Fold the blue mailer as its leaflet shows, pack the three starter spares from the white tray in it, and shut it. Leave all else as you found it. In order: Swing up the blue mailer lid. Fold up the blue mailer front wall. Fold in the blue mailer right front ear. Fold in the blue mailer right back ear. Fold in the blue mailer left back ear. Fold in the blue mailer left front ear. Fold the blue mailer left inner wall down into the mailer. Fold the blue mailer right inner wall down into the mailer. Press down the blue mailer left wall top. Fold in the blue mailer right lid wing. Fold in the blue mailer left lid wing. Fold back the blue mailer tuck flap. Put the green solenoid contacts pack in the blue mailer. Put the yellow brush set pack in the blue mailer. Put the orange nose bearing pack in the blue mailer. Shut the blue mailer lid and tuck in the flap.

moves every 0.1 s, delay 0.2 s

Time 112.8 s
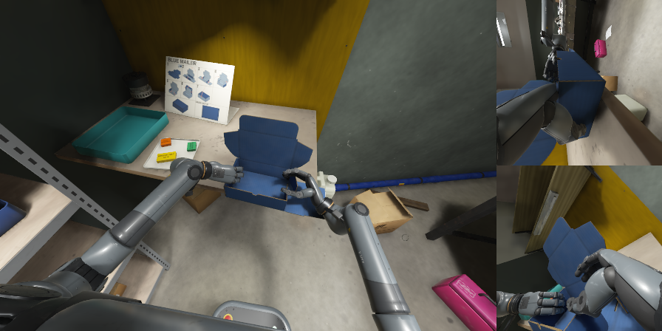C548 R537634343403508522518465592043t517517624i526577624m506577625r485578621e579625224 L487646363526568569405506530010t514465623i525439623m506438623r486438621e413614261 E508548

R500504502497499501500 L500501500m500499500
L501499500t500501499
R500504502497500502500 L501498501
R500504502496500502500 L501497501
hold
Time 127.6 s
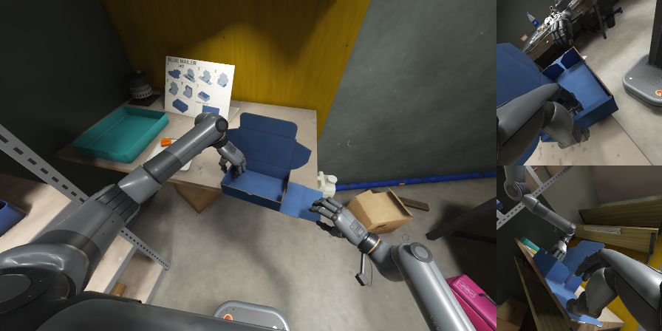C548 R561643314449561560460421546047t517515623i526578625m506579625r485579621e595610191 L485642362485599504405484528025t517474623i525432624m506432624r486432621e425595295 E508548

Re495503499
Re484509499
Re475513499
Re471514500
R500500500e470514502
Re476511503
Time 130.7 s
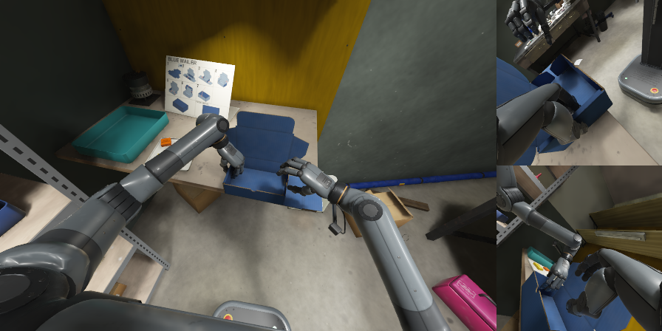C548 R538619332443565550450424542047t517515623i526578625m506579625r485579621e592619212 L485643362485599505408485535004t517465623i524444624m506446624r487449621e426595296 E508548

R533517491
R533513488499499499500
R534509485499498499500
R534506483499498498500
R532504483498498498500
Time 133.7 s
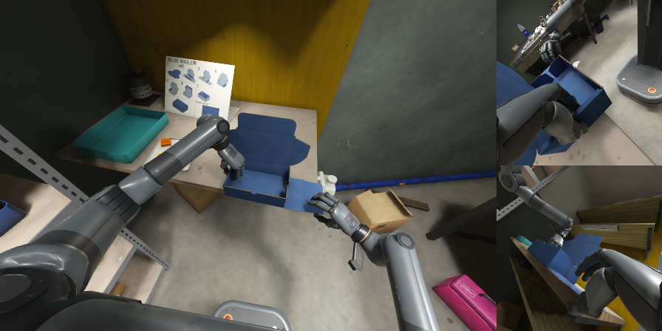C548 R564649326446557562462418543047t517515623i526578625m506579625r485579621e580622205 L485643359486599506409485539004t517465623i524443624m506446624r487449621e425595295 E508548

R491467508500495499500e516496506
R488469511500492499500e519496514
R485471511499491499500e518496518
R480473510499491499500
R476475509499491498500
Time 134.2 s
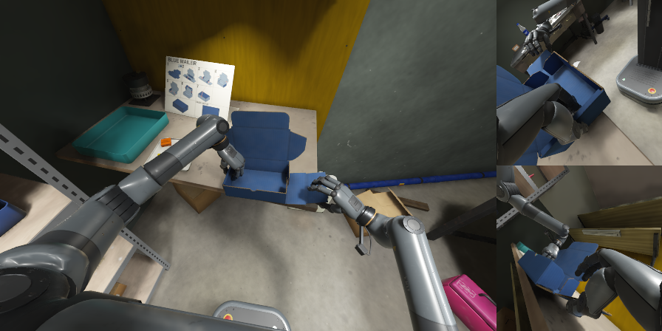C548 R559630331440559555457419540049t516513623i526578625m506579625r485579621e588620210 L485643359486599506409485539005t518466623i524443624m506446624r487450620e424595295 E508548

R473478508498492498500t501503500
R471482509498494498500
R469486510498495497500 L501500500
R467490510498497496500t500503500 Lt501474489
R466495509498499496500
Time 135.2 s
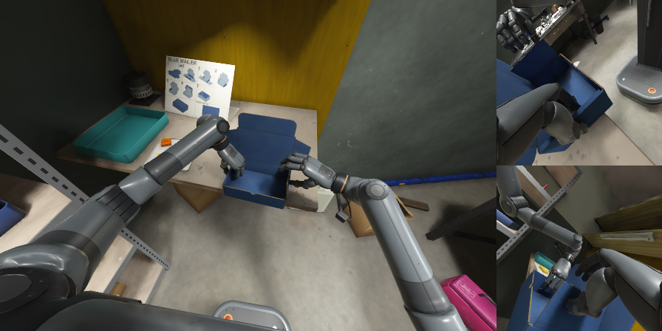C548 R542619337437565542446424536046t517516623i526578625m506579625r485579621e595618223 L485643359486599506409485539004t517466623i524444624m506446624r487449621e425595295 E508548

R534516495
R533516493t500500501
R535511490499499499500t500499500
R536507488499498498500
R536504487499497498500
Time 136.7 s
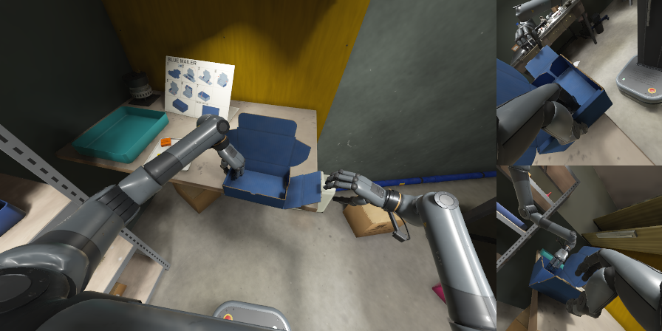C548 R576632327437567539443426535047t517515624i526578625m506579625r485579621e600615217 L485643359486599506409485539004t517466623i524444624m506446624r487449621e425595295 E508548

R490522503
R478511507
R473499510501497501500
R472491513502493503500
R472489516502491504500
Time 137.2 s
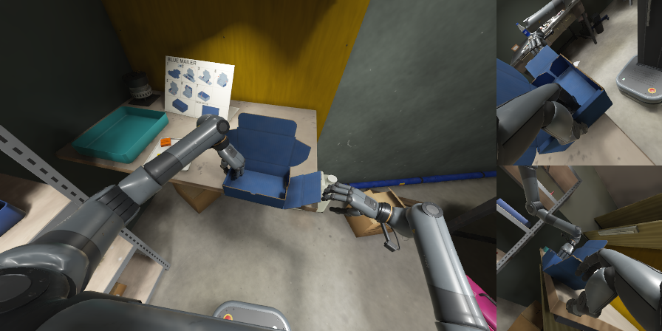C548 R572643327436566538443425534047t517515624i526578625m506579625r485579621e596617221 L485643359486599506409485539004t517466623i524444624m506446624r487449621e425595295 E508548

R472489517502490503500
R472490517501489502500e500496530
R472490517500489500500
R474489517500491500500
R476488515500494500500
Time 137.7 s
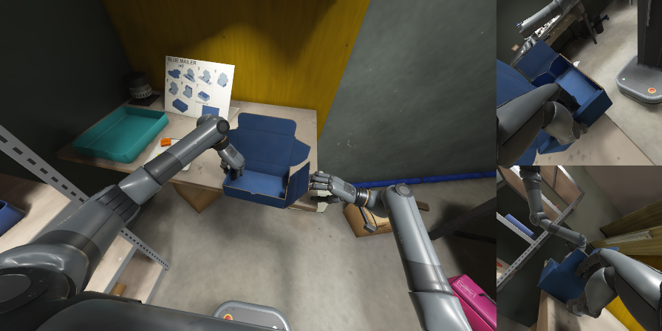C548 R554636337425561526442421520047t517515624i526578625m506578625r485579621e594617237 L485643359486599506409485539004t517466623i524444624m506446624r487449621e425595295 E508548

R479488512500497500500
R481490509500499499500
R484494508499500495500i500502500
R485500508497500490500
R487503508496501485500i500505501
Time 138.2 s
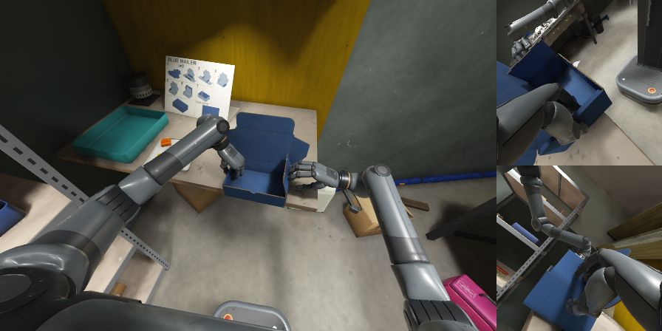C548 R543631343426564520438423517045t517515624i526575624m506578624r485579621e592615246 L485643360486599506409485539004t517466623i524444624m506446624r487450621e425595295 E508548

R489504506495501483500
R490504504495500482500i500504501
R491506503495500482500
R493509502496501482500i500500499
R494511502496501482500i500498499m500502501
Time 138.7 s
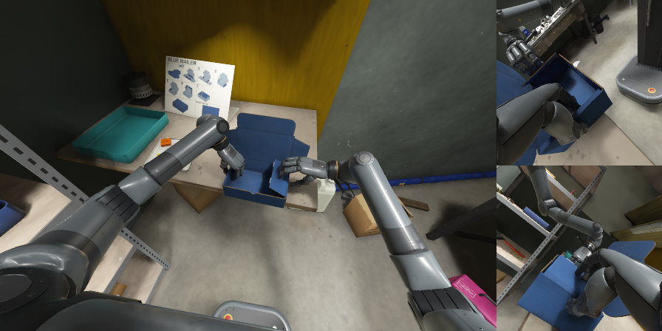C548 R539634346446583514420444522048t517515624i527580625m506577624r485579621e597611251 L485643360486599506409485539004t517466623i524444624m506446624r487450621e425595295 E508548

R496514501495500482500
R498516500495500483500i500499500m500502501
R499510500497500489500
R500503500
Rm500499500
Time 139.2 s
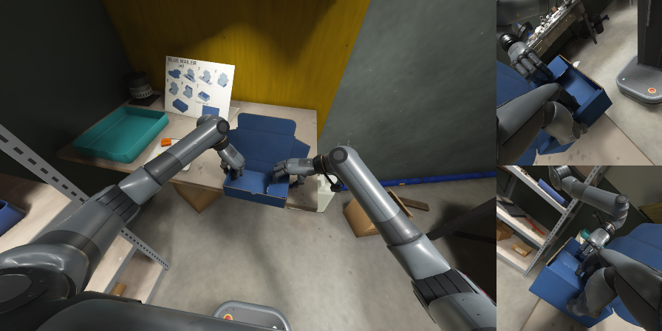C548 R537641346476597507407475526048t517515624i526579624m506580625r485579621e599606256 L485643359486599506409485539004t517466623i524444624m506446624r487450621e425595295 E508548

hold
R501502500t500503500m500499500r500497500
R501505501499500497500t500505500r500495500
R501508502498499494500t500505500
R501510503498498492500t500504500r500495500
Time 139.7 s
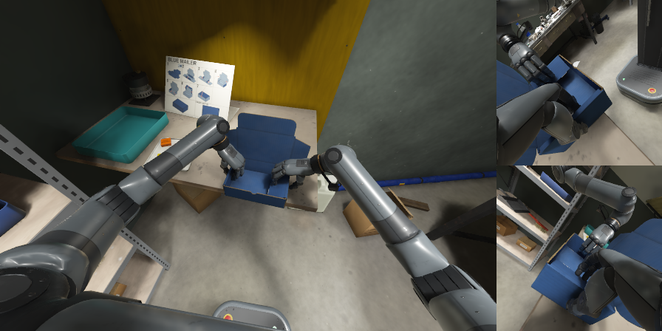C548 R538642347479597506406478526046t517517624i526579625m506580625r485577621e598606257 L485643359486599506409485539004t517466623i524444624m506446624r487450621e425595295 E508548

R501510503498499493500t500504500r500501500
R502507502499500495500t500504500r500501500
R504505500t500504500
R505504499500500499500t500504500
R504504499499500499500t500504500
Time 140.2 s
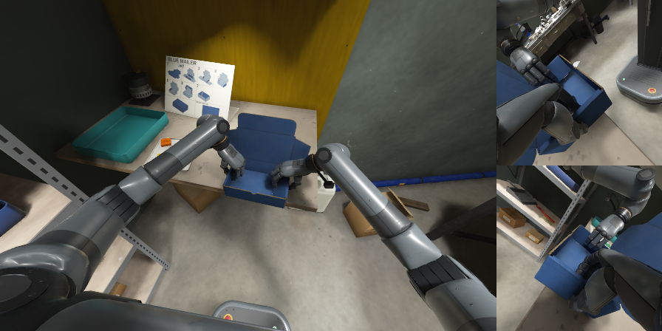C548 R539646347489599503404488525040t517523624i527579625m506580625r485577621e598605260 L485643359486599506409485539004t517466623i524444624m506446624r487450621e425595295 E508548

R504505499t500504500
R503505499500500499500t500504500
R502504499499500497500t500503500r500500501
R501503500498500494500t500503500
R500503500498500493500t500504500
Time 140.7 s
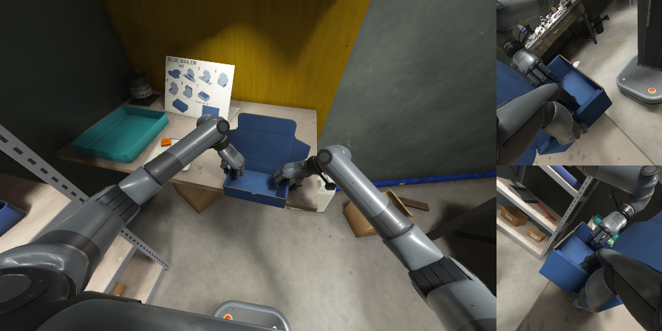C548 R541648347492600502403492525034t517529624i527579625m506580625r485578621e598605260 L485643359486599506409485539004t517466623i524444624m506446624r487450621e425595295 E508548

R499504500499500493500r500499499
R499504500499500493500t500504500r500499499
R500503500498500494500t500504500 Lt503474490
R500502500499500496500
Rt500504500
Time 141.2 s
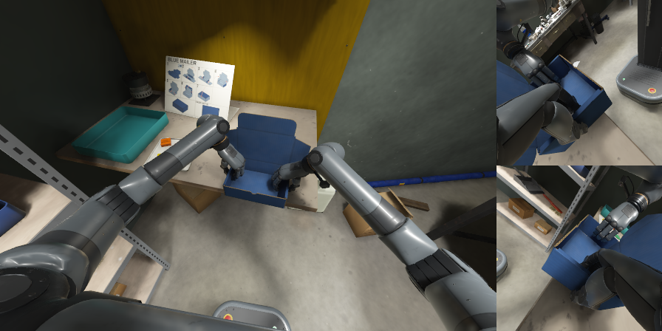C548 R541649347504600499403504524030t517533624i527579625m506580625r485577621e597603263 L485643359486599506409485539004t517465623i524444624m506446624r487450621e425595295 E508548

Rt501508497i500494500m500496499r500499500
Rt502518493i499488499m500493499r500497500
R501501500500500501500t503526488i499483497m500490498r500496500
R501501500501500504500m500492498r500496500
R501500500502500508500t503525489i499485497m500492498r500496499
R501499499502500510500r500495499
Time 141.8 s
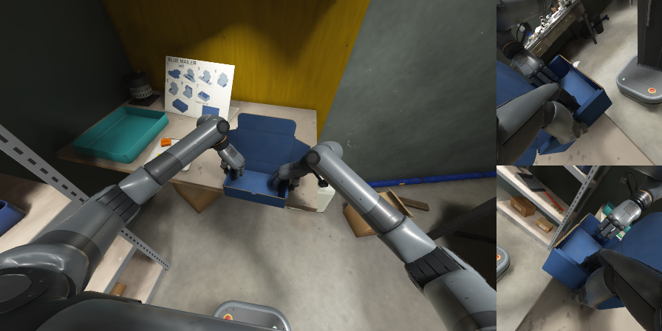C548 R541650347502600500403502524022t517538623i526576624m506577624r485575621e597603263 L485643359486599506409485539004t517465623i524444624m506446624r487449621e425595295 E508548

R501499499502500511500t504521491r500495499
R500498500503500511500t504520491i499487497m500494499
R499498500503500510500r500496500
R498498500502500506500r500496500
R497498500501500503500m500496499r500496500
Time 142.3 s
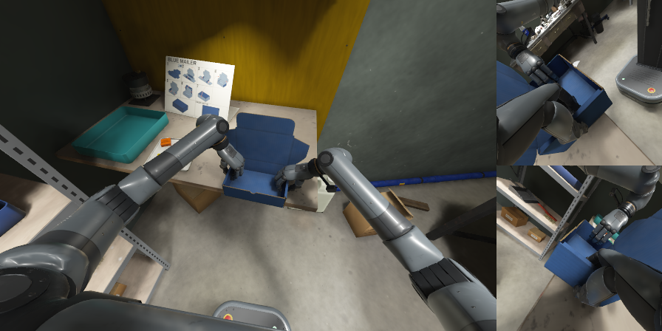C548 R542650347485599504404485525011t517543621i526570624m506571623r485572620e598606257 L485643360486599506409484539004t517466623i524444624m506446624r487450621e424595295 E508548

Rr500496499
Rt503518492i499490498r500496499
Rr500496499
hold
Rt504518493m500497500
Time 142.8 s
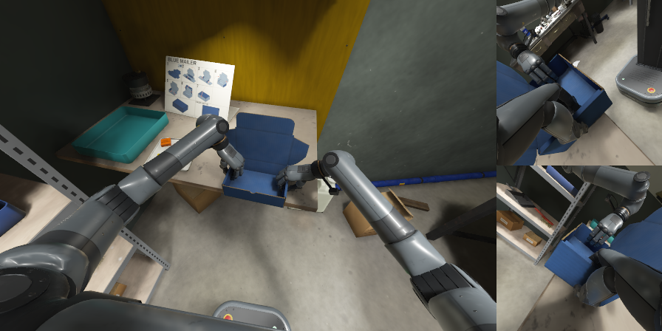C548 R542650347482598505405481524007t517545620i525567624m506569623r485568620e598606257 L485643360485599506409484539004t517466623i524444624m506447624r487450621e425595295 E508548

Rt504517493m500498500
R498498501t503511496i500496499m500500501
R500499501501500500500t502506498i500499499m500501500r500500501
R500497501506500497500t501501500i500502500m500503500
R499495501513501494500t500498501i501503500m500503500
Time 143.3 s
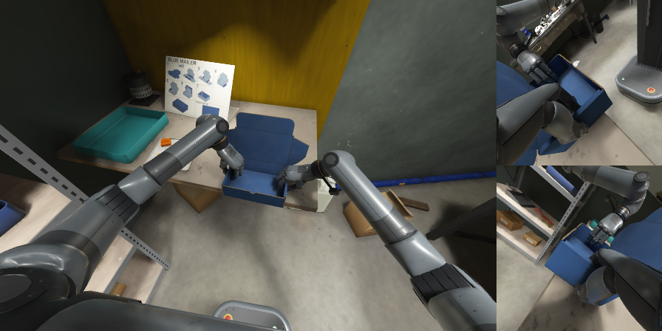C548 R542650347482598505405481524006t517545621i525566624m506568624r486568620e598606257 L485643360486599506409484539004t517466623i524444624m506447624r487450621e425595295 E508548

R498495501516502493500t500497501i501503501m500503501
R498495500517502493500t499500500
R498495501517501493500t500501500r500499500
R499496502517501492500t499487501i499494500m500493500r500496500
R499497502517502492500t500485500
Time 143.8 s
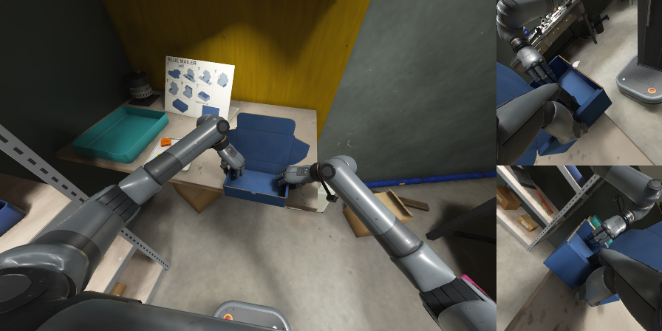C548 R543648348494595530404487523014t517541623i526570624m506572624r486568621e601609248 L485643360486599506409485539004t517466623i524444624m506447624r487450620e425595295 E508548

R499498501512501495500t500485500
Rt500495500
Rt500501500
hold
R500500500503500499500
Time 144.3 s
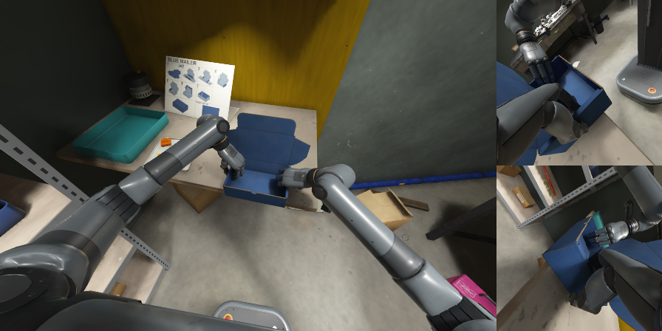C548 R542647350503587548403491522021t517527623i525564624m506565624r486564621e601610244 L485643359486599506409485539004t517466623i524444624m506446624r487450620e425595295 E508548

R500498501508501496500 L500500500
R500498501511502495500 L499500501
R500498501512502494500
R500498501513502494500 L500501501
R500498501515502493500
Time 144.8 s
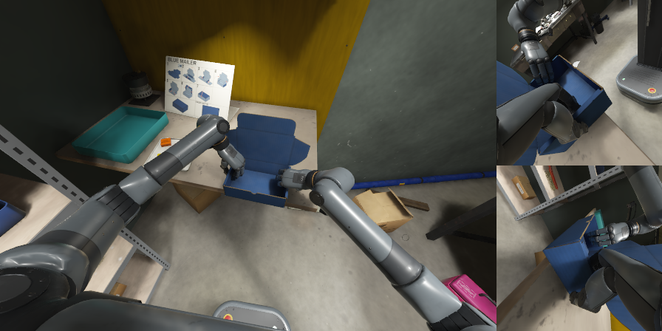C548 R543646350509581558403494522019t517529623i525564624m506565624r486564621e600613239 L485643360486599506409485539004t517466623i524444624m506446624r487450621e425595295 E508548

R500498501513501494500
hold
hold
hold
R501501500501498501500t500501500i500499500m500498500r500497500
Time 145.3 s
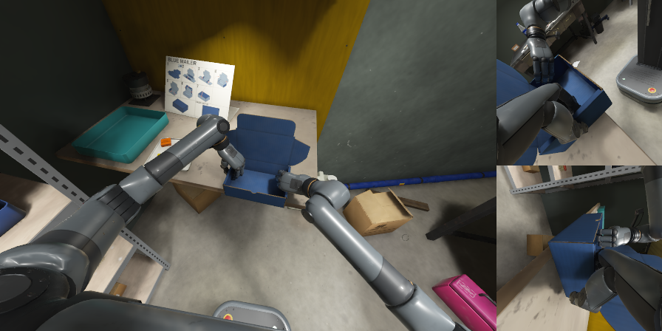C548 R543645351517567572403499524019t517529623i525564624m506565624r486564621e597616234 L485643360486599506409485539004t517466623i524444624m506446624r487450621e425595296 E508548

R501501500501496503500t500504500i500497500m500495500r500495500
R502502500501495504500r500494500
R502502500501496504500i500502500m500501500r500500499
R502502500500496504500t500503501m500502500r500501499
R503502500500496504500t500503501
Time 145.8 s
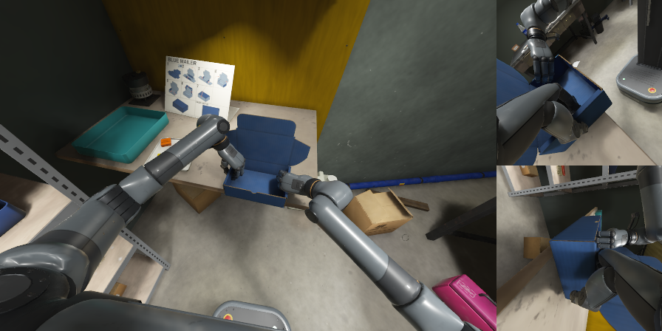C548 R543645351509566575402493517013t517532623i525563624m506562625r486561622e601613234 L485643360486599506409485539004t517465623i524444624m506446624r487449621e425595295 E508548

Rt500504500
R501500500500499501500t500506500i500501501 L499500500
Rt500506500m500499500r500499500
R500500500i500501500
Rt500501499i500498499r500499500
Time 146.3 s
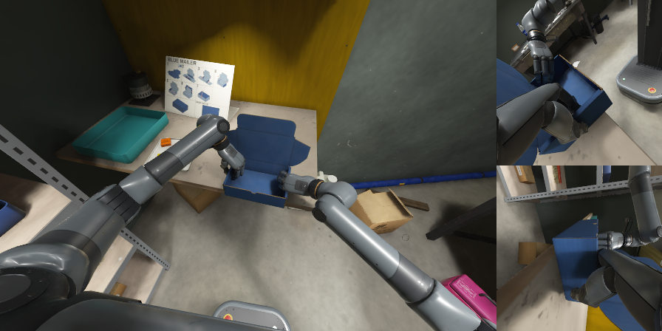C548 R543645351503566575401489513011t517538624i525566625m506564625r486564621e605610235 L485643360486599506409485539004t517465623i524444624m506446624r487449621e425595295 E508548

R500501500500501499500t500505498i500495499m500497499
R496503501500503497500t500502498
R494505501499505496500t500495500i500498500m500498499
R495507501499504497500t500491500m500500499
R497508501t501492500m500501500
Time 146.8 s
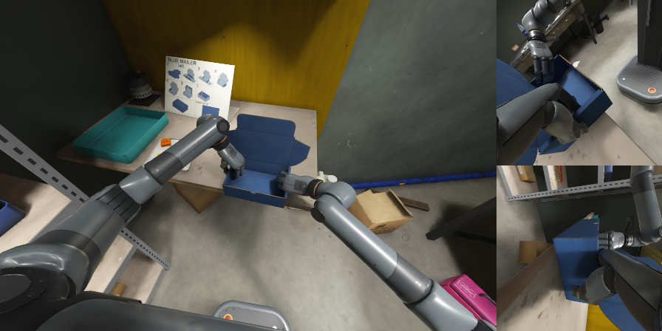C548 R542646352508566574402493517008t516538623i525563624m506563624r486563621e601613235 L485643360486599506409485539004t517465623i524444624m506446624r487449621e425595296 E508548

R499509500t501493500
R500510500t500497500
R501512500t500499500 Lt502474489r500502499
R501514500t500501500
hold
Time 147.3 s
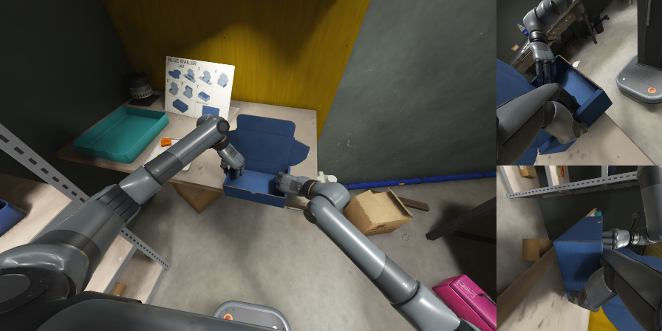C548 R541648352509567573402493519018t517529623i525563624m506563624r486563621e599614236 L485643360486599506409485539004t517465623i524444624m506446624r487449621e425595296 E508548

hold
hold
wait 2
L501501502
L501501503
hold
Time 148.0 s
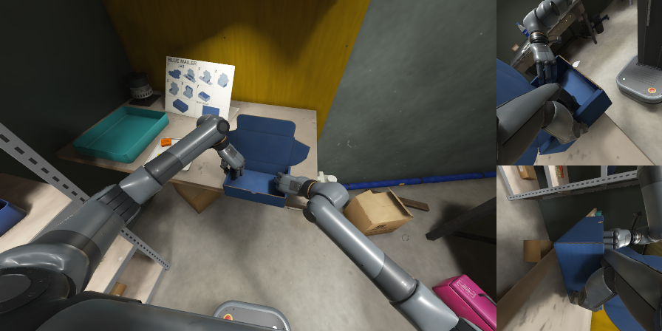C548 R541648352509569572402493519017t517530623i525563624m506563624r486563621e599614236 L485643360486599506409485539004t517465623i524443624m506446624r487449621e425595296 E508548

hold
hold
R503507501t500505500i500496500m500495500r500495500
R503502501
R502498501503500499500m500495500r500494500
R502495501t500499500i500496500m500495500r501494500
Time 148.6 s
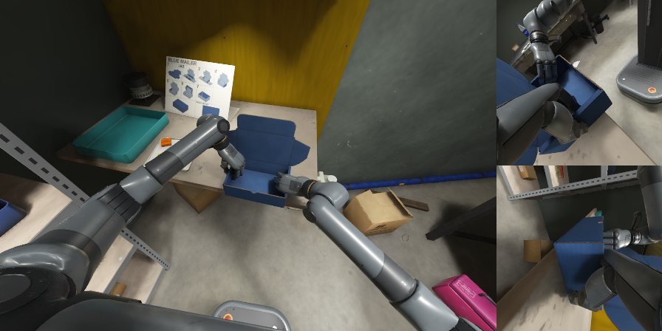C548 R541648352510569572402494519014t517531624i525561624m506561625r486561621e599614236 L485643361486599506409485539004t517465623i524444624m506446624r487449621e426595296 E508548

R501495503i500496500m500495500r501494500 L500500503
R501497506i500496500m500498500r500499499 L501500506
R503499512i500495500m500501500r500500499e498499509 L502500511
R504499518t500506498i500498499m500498499r500497499e499497514 L503501516
R505500520500499500500t501517495i499492497m500494498r500498499e501495517 L504501518500499501500
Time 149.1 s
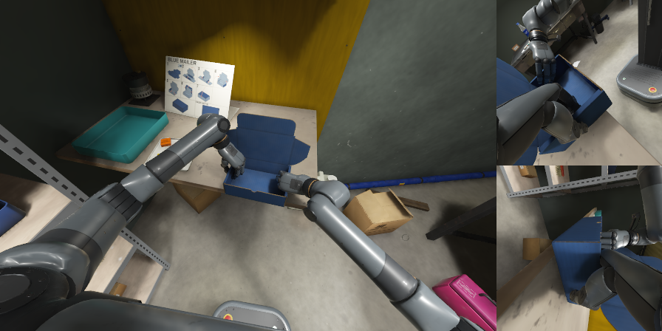C548 R542646354510567574402494519009t517531624i524556625m506556625r487556621e599614237 L486643362486599506409485539004t517465623i524443624m506446624r487449621e428594298 E508548

R505500520t502526490i499487494m500491496r500496498 L504500518
R504499519t503528489i499485493m500491496r500495498 L503500517
R503499517r500495498 L503501516
R502499510 L502500510
Rt504526489
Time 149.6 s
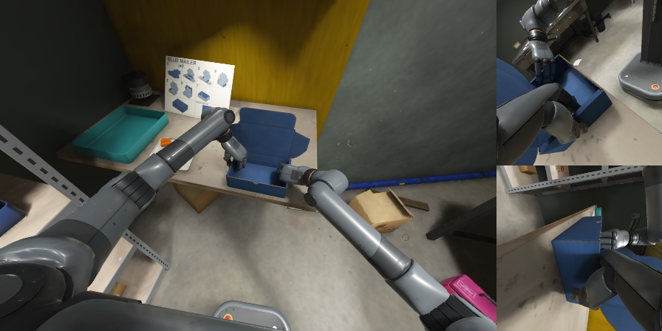C548 R544646364509567574402494518004t517535623i524555624m506555625r487556621e599611247 L487643372485599506409484538004t517465623i524443624m506446624r487449621e436589303 E508548

hold
hold
R500500500
hold
hold
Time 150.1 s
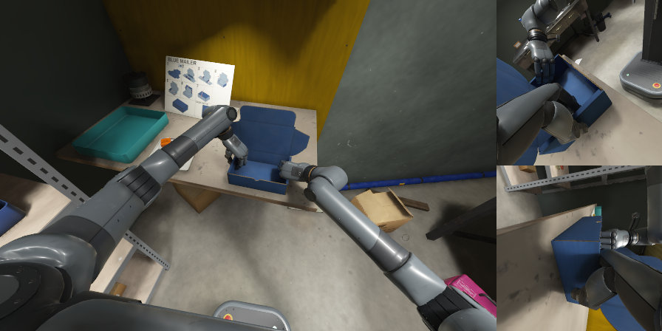C548 R545646366510567574402494518004t517535623i524555624m506555625r487556621e599611247 L488643374485599506409484538004t517465623i524443624m506446624r487449621e437588304 E508548

L500500499
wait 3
R500500500t502514496i499493497m500495498r500497499 Lt501486495i500508497m500503498r500501500
R500501500t500499500i500499500m500499500r500499500 L500501499t500501500i500501500m500501500r500501500
Ri500501500m500501500r500501500 Li500499500m500499500r500499500
R500501500t500499500i500502500m500502500r500502500 L499502500t500501500i500498500m500498500r500498500
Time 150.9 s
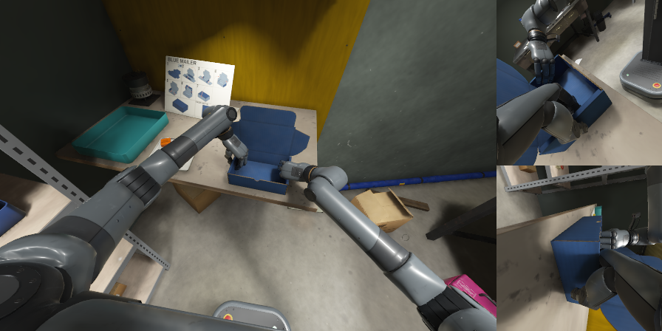C548 R545646366509567574402494518006t517533623i524556624m506556625r487556621e599611247 L488643373485599506409484538006t517467624i524443625m506445624r487449621e437588304 E508548

R500502500t500499500i500502500m500503500r500503500 Lt500501500i500498500m500497500r500497500
R500502500500499500500t500498500i500503500m500503500r500503500 L499502500t500502500i500497500m500497500r500496500
Rt500492500i501510500m500510500r499508500 L500501500t500508500i501491500m500489500r499487500
Rt500487500i501515500m500511499r499513500 Lt500512500i501486499m500488500r498482500
Rt500490500m500512500 Lt500510500i501487500m500487500
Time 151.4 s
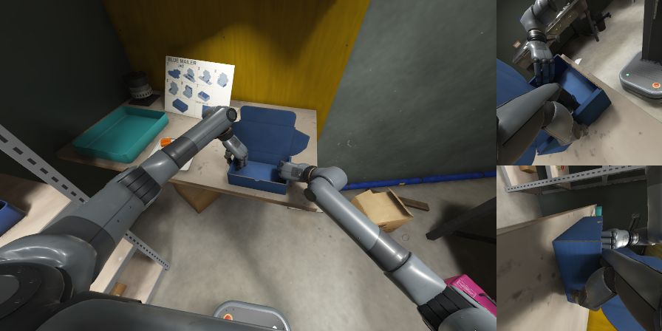C548 R545647366509567574402494517014t516530623i525560624m506560625r486560621e599610248 L488644373485599506409484538014t517470624i525438625m506441624r487444621e437589304 E508548

Rt500495500i501507500r499508500 Li501494500r499490500
Rm500504500
hold
R499490496497500501500 L500494500500499499500
R498473490491500502500 L499483499499497498500
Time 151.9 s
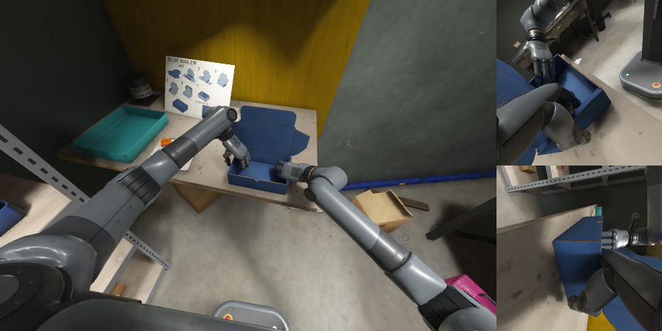C548 R545647366509568573402494517035t516521623i526572624m506572624r485573621e599610248 L488644373485599506409484538036t517480624i526427624m506428624r485427621e437589304 E508548

R498463485486500503500 L498474498499495497500t500499500
R498464483483500504500 L498468497499492496500
R501471485484501506500 L496473498498489495500
R507479489487503509500 L494486499497487495500
R513486492489505512500 L492496500497486496500
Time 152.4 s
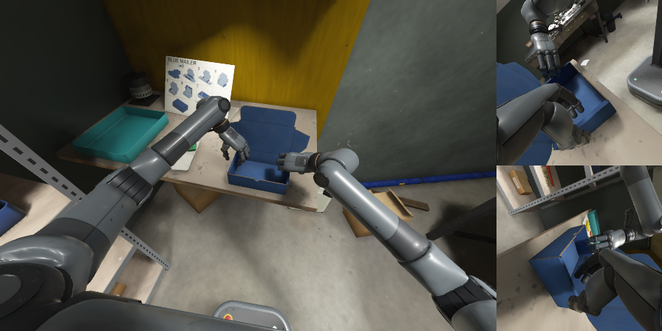C548 R544630358503584554403490521035t516521623i526572624m506573624r485573621e606603252 L487630372492600502403492524035t517479624i526427624m506428624r485427621e431588302 E508548

R516490493490506514500 L493498500497485497500
R518491493491507514500 L492497500497485497500
R518491493492507514500e503503487 L492497500497485496500
R517492493492507514500 L494500500498488497500
R516492493492507514500 L497506499
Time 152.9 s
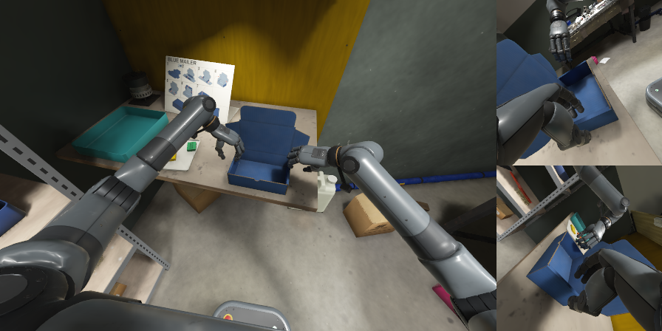C548 R552625354487591540410472534035t516521623i526572624m506573624r485573621e609602246 L483629372499600496400499499035t517479624i526427624m506428624r485427621e424592297 E508548

R516493496493507514500 L499509500
R514495502495508514500 L501509500
R512495505497509515500 L501508500500500500500
R511496506498510515500 L499510500m500498501
R510496506498509515500 L498512500m500497502
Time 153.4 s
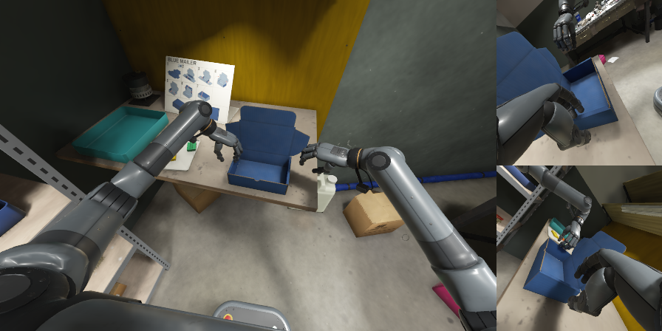C548 R560621353465587534429452552035t516521623i526572624m506573624r485573621e609605241 L483632372501600496400501494034t517479624i526427624m506430623r485427621e424594296 E508548

R510496507498509515500 L498515500m500496503
R510497508498509514500 L497516500m500495504
R511498508498509514500
R508499507498507512500 Lr500499501
R503500505499504505500 Lm500493505
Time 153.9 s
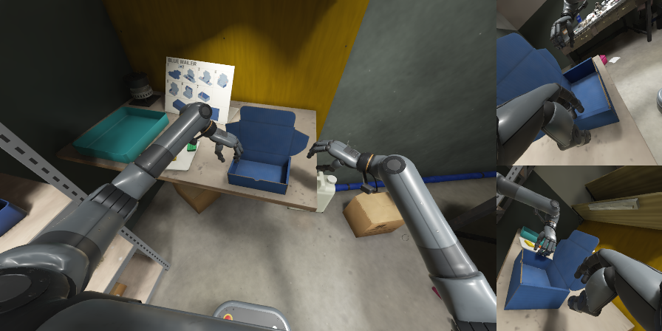C548 R565618356450578539453438563035t516521623i526572624m506573624r485573621e605610238 L483633373502600497400502494033t517479624i526427624m506431621r485428620e424595297 E508548

Lm500492505
Lm500491506r500498501
Lm500490506
L497516500m500489506
Lm500488507
R499503505 Lm500487507
